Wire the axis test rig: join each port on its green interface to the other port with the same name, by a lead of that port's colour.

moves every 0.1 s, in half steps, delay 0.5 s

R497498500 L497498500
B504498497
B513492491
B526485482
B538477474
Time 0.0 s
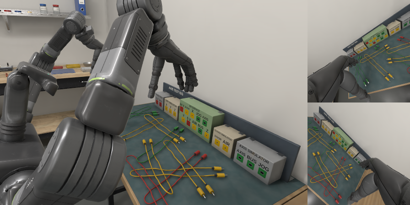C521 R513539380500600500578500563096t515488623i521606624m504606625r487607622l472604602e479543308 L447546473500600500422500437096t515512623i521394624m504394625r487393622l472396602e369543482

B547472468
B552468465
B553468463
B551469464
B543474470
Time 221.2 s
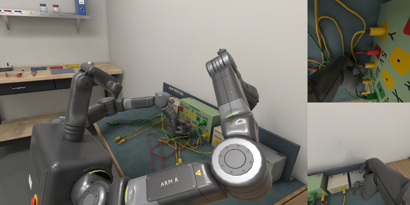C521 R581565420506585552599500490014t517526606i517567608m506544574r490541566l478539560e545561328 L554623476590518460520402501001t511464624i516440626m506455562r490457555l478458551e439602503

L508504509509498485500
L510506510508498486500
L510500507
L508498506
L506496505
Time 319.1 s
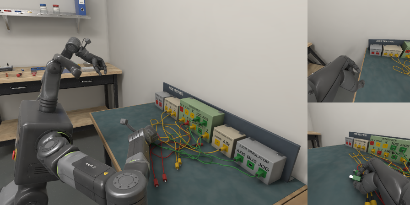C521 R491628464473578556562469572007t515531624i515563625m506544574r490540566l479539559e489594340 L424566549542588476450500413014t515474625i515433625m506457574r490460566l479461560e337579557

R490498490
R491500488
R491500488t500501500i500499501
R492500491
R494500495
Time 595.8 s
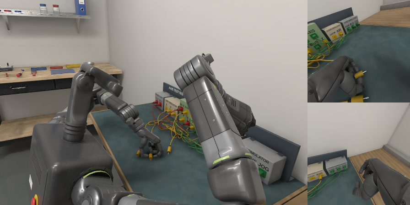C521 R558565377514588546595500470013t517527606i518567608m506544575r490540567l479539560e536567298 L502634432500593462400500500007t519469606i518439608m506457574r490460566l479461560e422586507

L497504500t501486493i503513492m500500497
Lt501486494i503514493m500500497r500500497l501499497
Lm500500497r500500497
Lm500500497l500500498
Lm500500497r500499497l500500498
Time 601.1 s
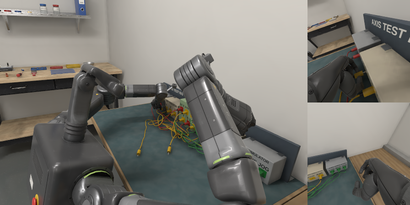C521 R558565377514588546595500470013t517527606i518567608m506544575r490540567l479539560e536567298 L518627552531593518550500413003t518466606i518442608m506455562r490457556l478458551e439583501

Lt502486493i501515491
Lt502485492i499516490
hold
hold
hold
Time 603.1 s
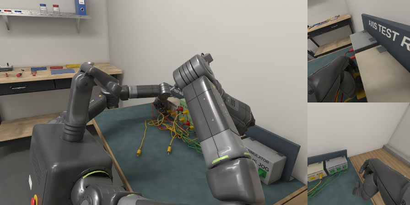C521 R558565377514588546595500470013t517527606i518567608m506544575r490540567l479539560e536567299 L522627554530593519553500415001t516464605i518442608m506455562r490457556l478458551e445584498

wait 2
L506498499
L498496499t504482490i504519488
L498496499t501494497i501508497
L498498499t499500500i500501500
L500498497t500501500i500499500
Lt500502500i500499499
Lt500503501i500499499
L497496498t500506501i499495499m500501502r500501501l500501501
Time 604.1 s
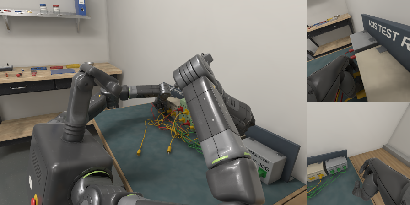C521 R558565377514588546595500470013t517527606i518567608m506544575r490540567l479539560e536567298 L522627554531593519552500415001t516464605i518442608m506455562r490457556l478458551e444584499

L490486493t501507501m500501505r500501502l501502504
L484472488t502507501i500497500m500501506r500502506l501502504
L469460478t502510501i500497500m500500506r500500505l501503504e467470507
L454458472t501508500m500500506r500501503l501502503
L447466474t500501500m500500505r500500502l501501503
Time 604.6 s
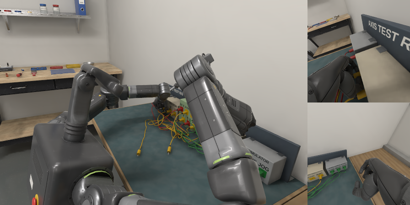C521 R559565377514588546595500470013t517527606i518567608m506544575r490540567l479539560e536567298 L522627554531593519552500414005t515466605i518439608m506455562r490457556l478458551e444584499

L454478477t500496500r500500502
L471488488r500500502
Lm500500501r500500502l500500501
Ll500500501
L498496499r500500502
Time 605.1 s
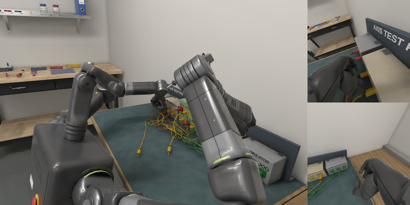C521 R558565377514588546595500470013t517527606i518567608m506544575r490540567l479539560e536567298 L516621551531593519552500414018t518477606i518433608m506456571r490459562l479462556e437579501

Ll500499501
Lr500501501
hold
hold
L481488485
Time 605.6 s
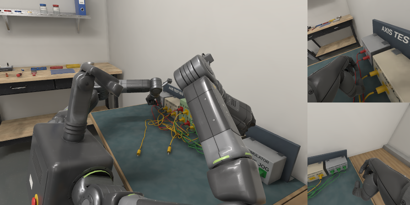C521 R559565377514588546595500470013t517527606i518567608m506544575r490540567l479539560e536567298 L510619548531593519552500414014t518473607i518433608m506456574r490459565l479462559e430577503

L461478465500504500500
L450476431500524500500e422486513
L453482403500546500500e406490514
L463492388500564500500e402502513
L474498386500572500500e411512510
L480502391497578500500e420516506
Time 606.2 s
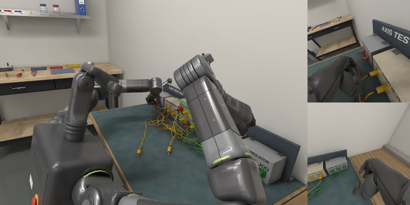C521 R558565377514588546595500470013t517527606i518567608m506544575r490540567l479539560e536567298 L510618548531593519552500414014t518473606i518433608m506456574r490460566l479461560e429577503

L484502399497578500500
L485502405498578499500
L485504408498578499500
L486502411498578499500
L487502412500580500500
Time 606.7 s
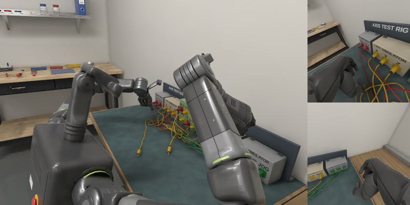C521 R558565377514588546595500470013t517527606i518567608m506544575r490540567l479539560e536567298 L500615525536593507517501401014t518473606i518433608m506456574r490460566l479461560e408576506

L488500410500580500500e467518497
L490500409498578499500e478514499
L489502406497578500500e491506498
L489502403497578500500
L487510396497578500500
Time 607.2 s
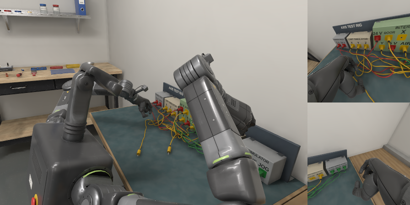C521 R558565377514588546595500470013t517527606i518567608m506544575r490540567l479539560e536567298 L496616501532593483454500411014t518473606i518433608m506456574r490460566l479461560e393582507

L487514392498576499500
L489522396498566499500
L490526409498554499500
L491528427497536500500
L492524448499522502500
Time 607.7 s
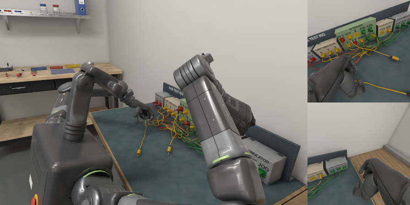C521 R558565377514588546595500470013t517527606i518567608m506544575r490540567l479539560e536567298 L493617478515593467410500457014t518473606i518433608m506456574r490460566l479461560e388585507

L495514471
hold
hold
hold
hold
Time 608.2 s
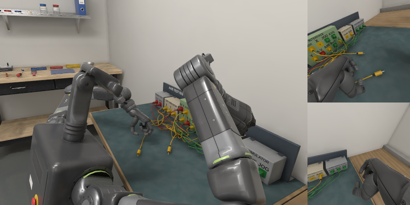C521 R558565377514588546595500470013t517527606i518567608m506544575r490540567l479539560e536567298 L489622455498593463400500506014t518473606i518433608m506456574r490460566l479461560e395587508

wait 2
L496506476e504492501
L495518454e517488501
L494534440501502498500
L494542445
L495544464
L496538482
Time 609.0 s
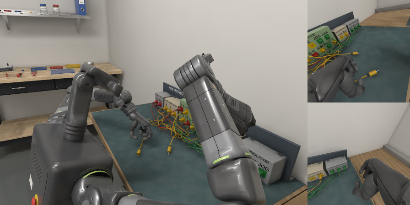C521 R558565377514588546595500470013t517527606i518567608m506544575r490540567l479539560e536567298 L489624451496593463401499510014t518473606i518433608m506456574r490460566l479461560e397587509

L498522496
hold
Lt500498500i500503500
L498504499t499495500i500505500
hold
